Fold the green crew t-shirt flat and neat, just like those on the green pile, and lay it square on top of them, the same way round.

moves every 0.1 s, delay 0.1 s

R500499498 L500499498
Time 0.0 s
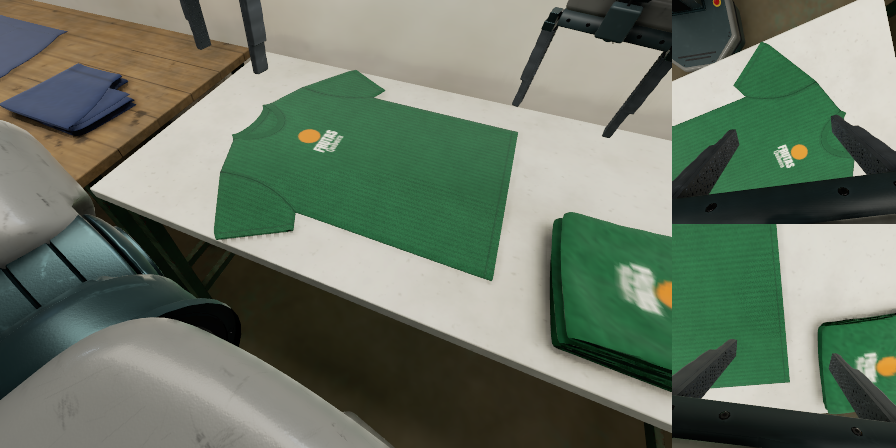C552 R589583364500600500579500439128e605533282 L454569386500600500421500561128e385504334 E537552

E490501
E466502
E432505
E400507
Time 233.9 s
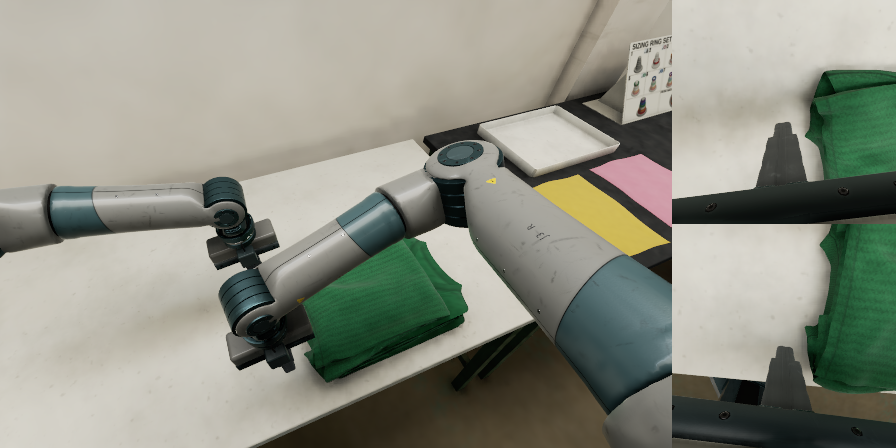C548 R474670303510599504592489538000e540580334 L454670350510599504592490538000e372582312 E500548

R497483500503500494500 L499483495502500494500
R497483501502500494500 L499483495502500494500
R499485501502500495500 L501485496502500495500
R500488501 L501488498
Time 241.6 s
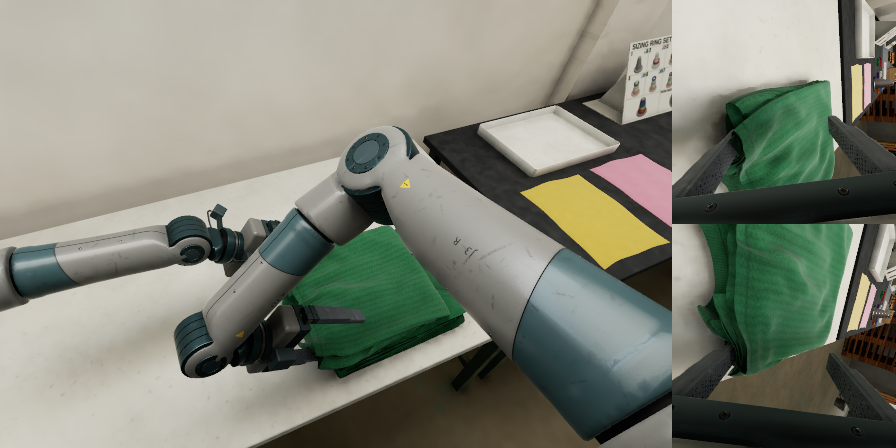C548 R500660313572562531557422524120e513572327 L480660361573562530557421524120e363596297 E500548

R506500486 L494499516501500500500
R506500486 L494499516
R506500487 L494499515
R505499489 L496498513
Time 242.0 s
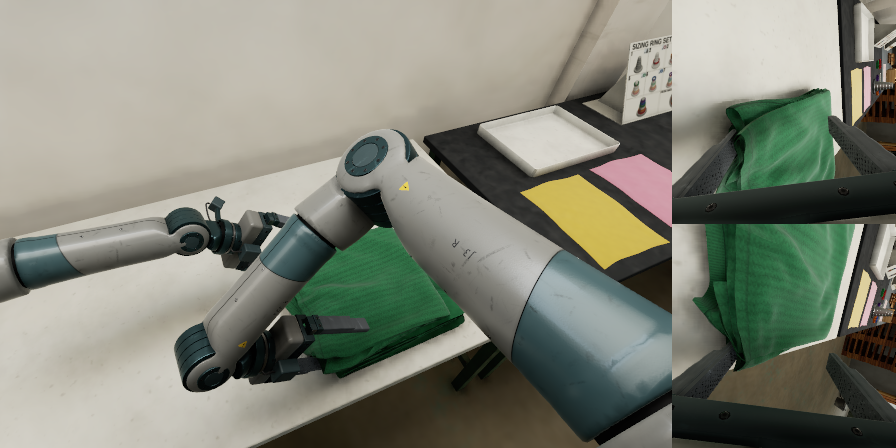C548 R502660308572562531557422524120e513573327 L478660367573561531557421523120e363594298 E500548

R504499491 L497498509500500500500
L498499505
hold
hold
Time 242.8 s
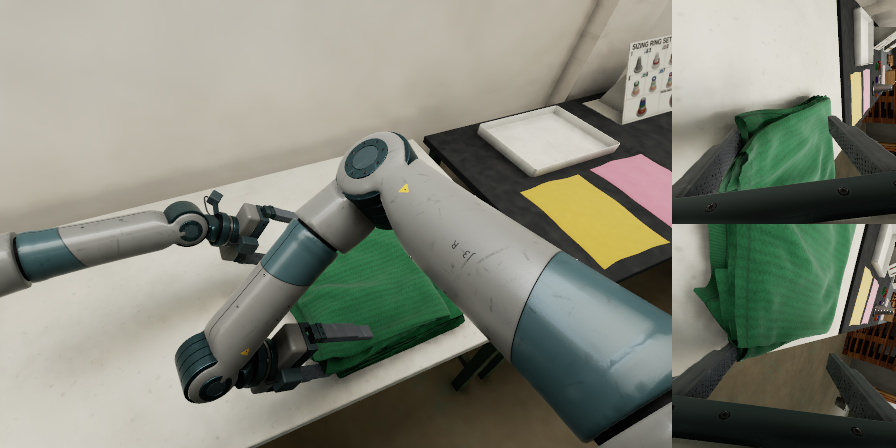C548 R503660306572563530558422524120e514573327 L477660371573561531557421524120e364594299 E500548

hold
hold
hold
hold
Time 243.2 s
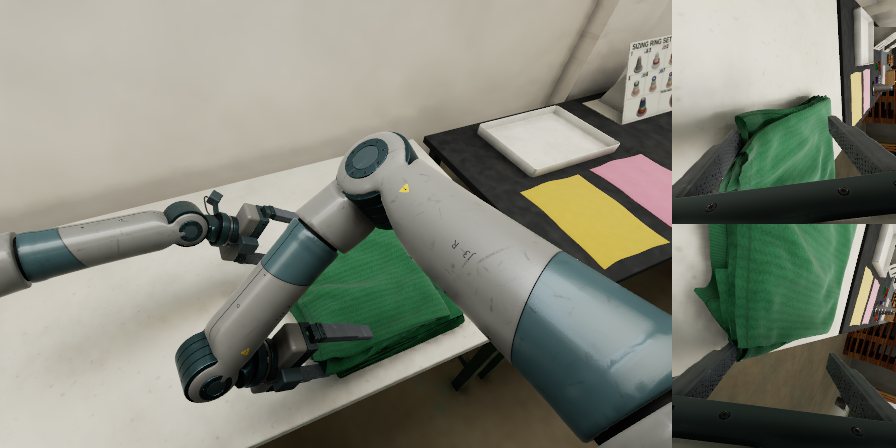C548 R503660306572563530558422524120e513574327 L477660370573561531557421524120e364594299 E500548

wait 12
B498505500
B494517500
L500498498 B489531500
R496498497 B484543500
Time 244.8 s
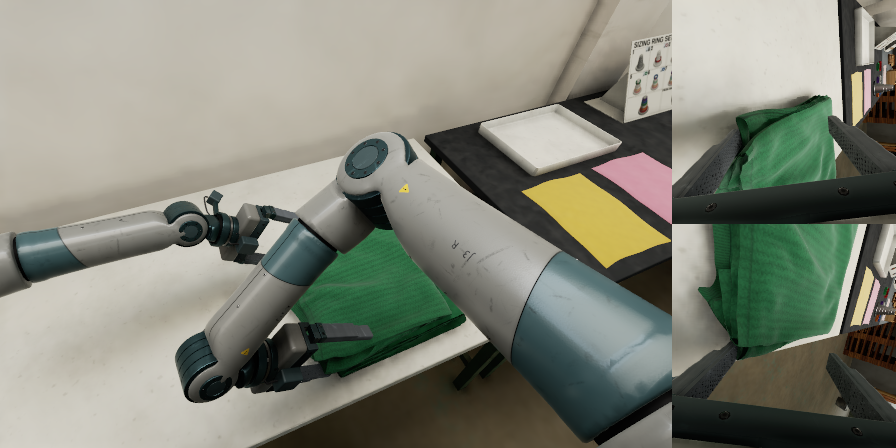C548 R502660305572563530558422524120e509573325 L475660370572562530557421524120e359594297 E500548

B481550500
B481551500
B484545500
B488534500
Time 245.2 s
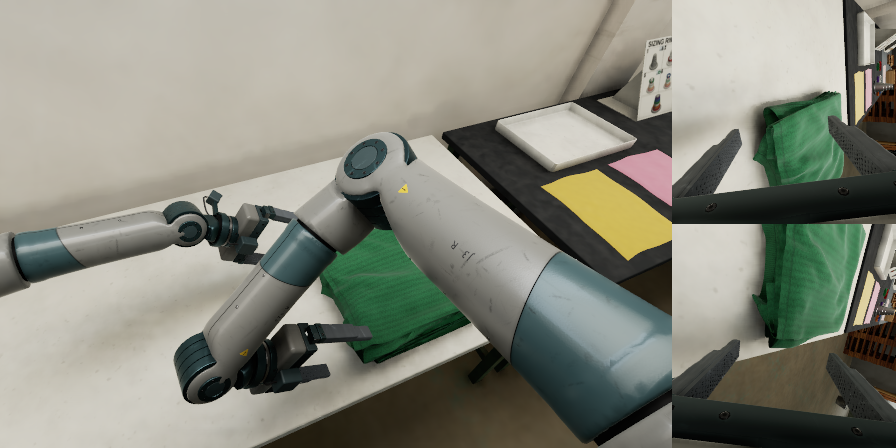C548 R503660306572562530557422524120e512574327 L477659371573561531556421523120e363594299 E500548

B493521500
hold
hold
hold
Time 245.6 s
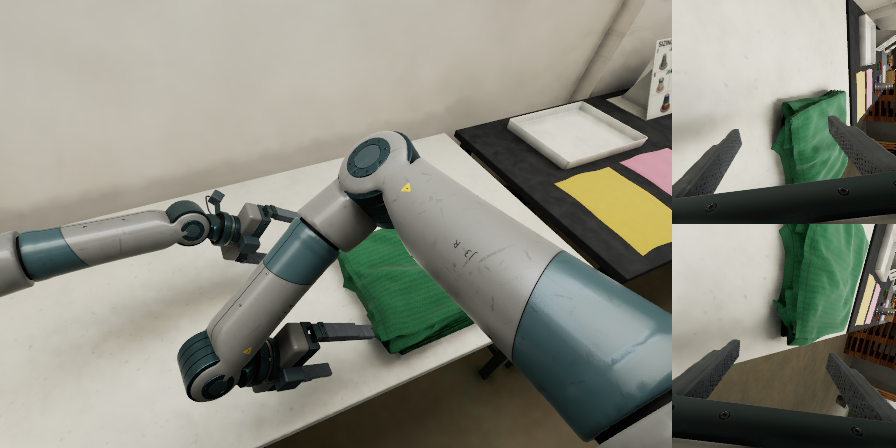C548 R504660306572562530558422524120e515573328 L478660371573561531557421524120e366594300 E500548

R500499498
hold
hold
hold
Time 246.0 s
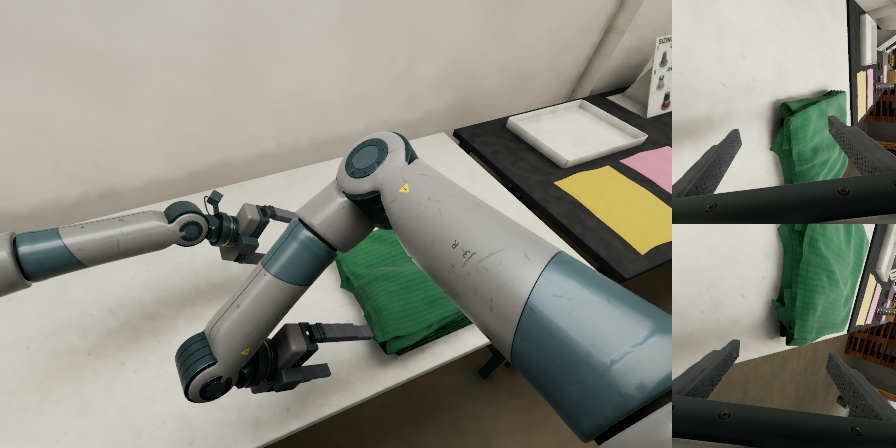C548 R503660306572562530558422524120e513573327 L477659370573561531557421524120e364594299 E500548

hold
R504501501501500499460 L505501499501500499460
R506503503501500497460 L508502499501500497460
R509506506502500494463 L512506499502500495466
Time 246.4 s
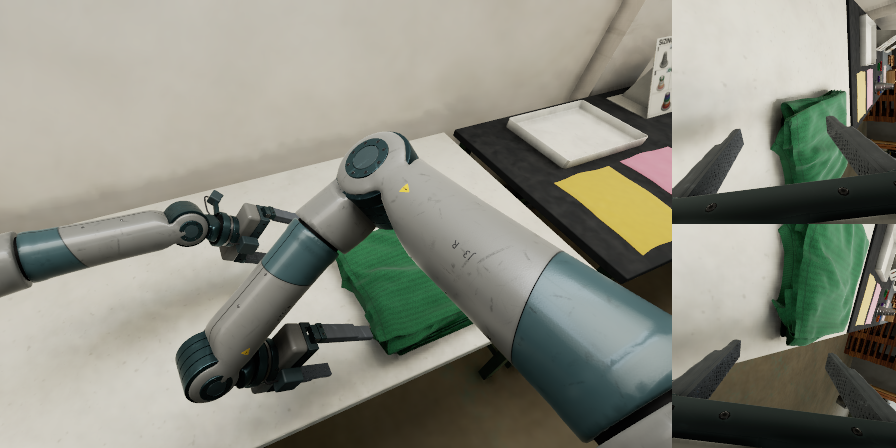C548 R503660306572562530557422524087e513574327 L477660370573561531556421523084e364595299 E500548

R513508508503500492500 L516508499503500493500
R515509510504500492500 L520509500504500492500
R517510510504500491500 L522510499504500491500
R517510511505500491500 L522509500504500491500
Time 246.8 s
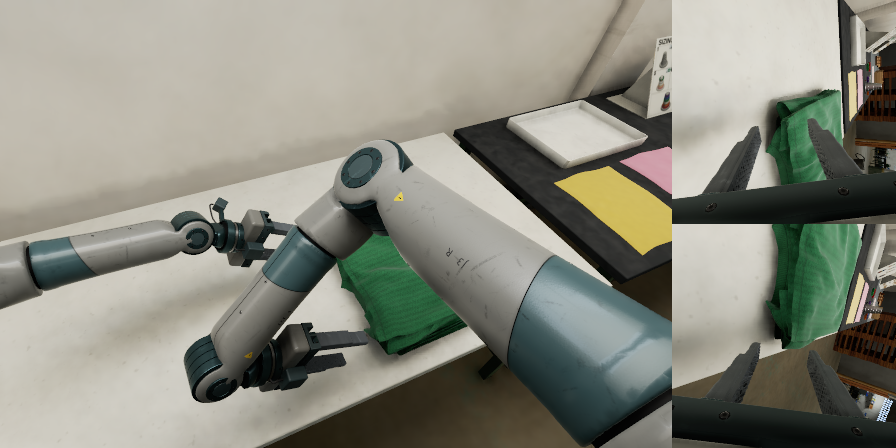C548 R507663309577555532550416521066e512577326 L482663371578554532550416521065e367601298 E500548

R517510511505500491500 L521510499504500491500
R516510511504500491500 L521509499504500491500
R516509510504500491500 L520509499504500491500
R514507509503500492500 L518508499504500492500
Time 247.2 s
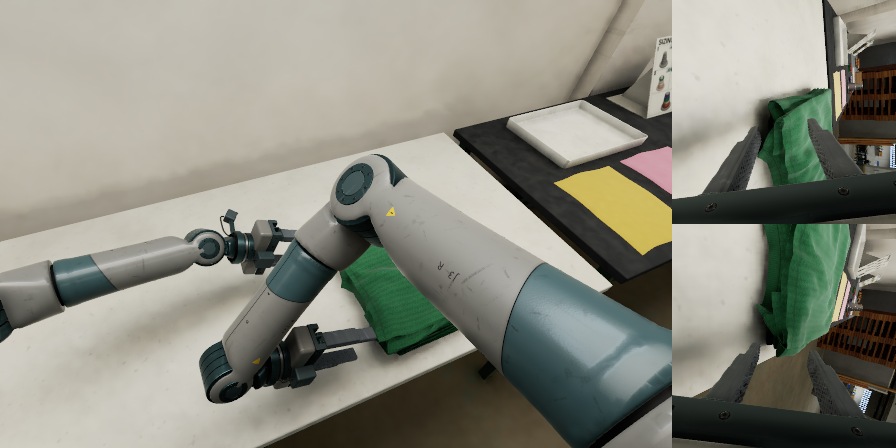C548 R512666313583545534541410517066e511582324 L489666371583545534541410517065e372612295 E500548

R511506506503500494500 L514506499503499494500
R507504504 L509503499
hold
hold
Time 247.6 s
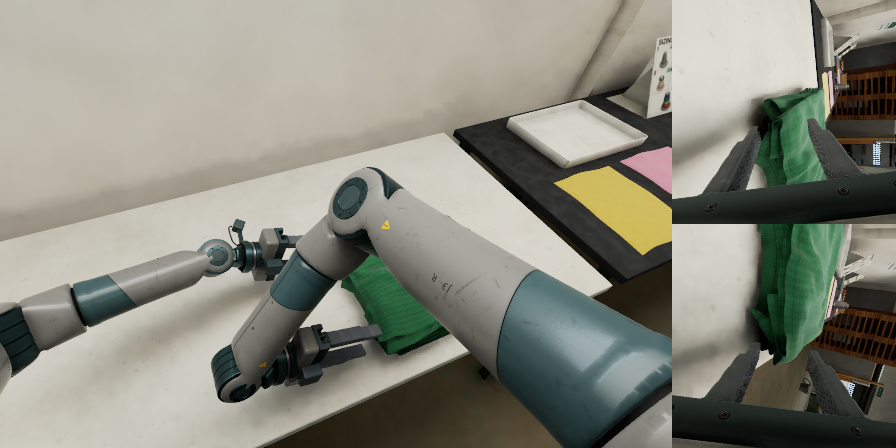C548 R515668315586538535535407514066e510584323 L493668371585538535535408515065e375619292 E500548

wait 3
R500499499
hold
hold
R502499499 L502500500
R504499500 L504501501
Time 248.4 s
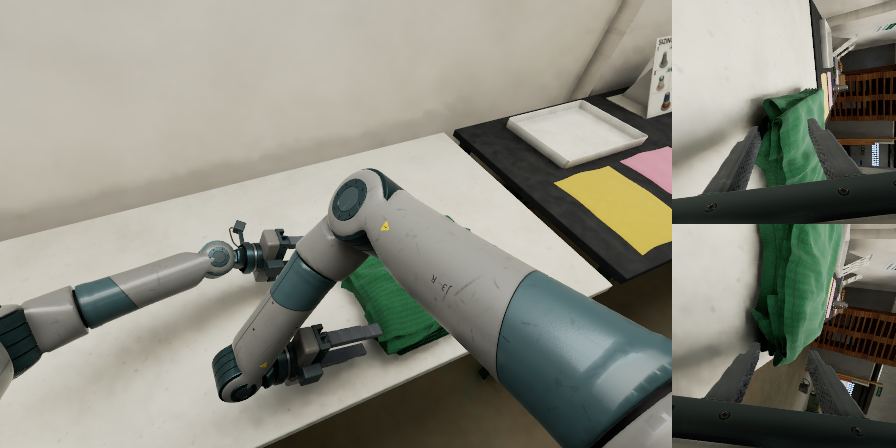C548 R515668315586538535535407514066e510584323 L493668371585538536535407515065e375619292 E500548

R507499501 L507502502
R509500502 L509503503500501500500
R511500503500499499500 L511503504
R513500503 L512503505
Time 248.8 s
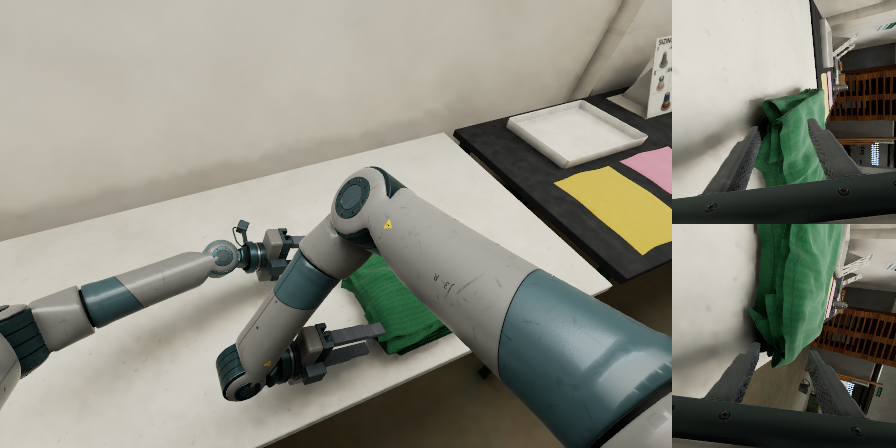C548 R518668316586538536535407514066e512584324 L495670372586538535535407514065e378621292 E500548

R514499504 L514501505e513504508
R515498504 L515500505e512502509
R514497504 L515498505e511500510
R514497504 L516497504e511499511
